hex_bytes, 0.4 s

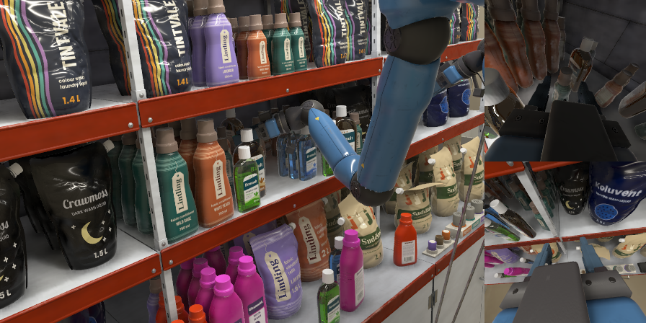R 582 241 1421, -56 60 57, 72 0 70, 57. L -34 299 1280, -95 27 14, 15 0 99, 55. Base. Camera 810, -2 28 96, 100 8 0

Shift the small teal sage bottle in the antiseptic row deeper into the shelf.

80080080080080080065E889801A238037EB7FFCC2800800800
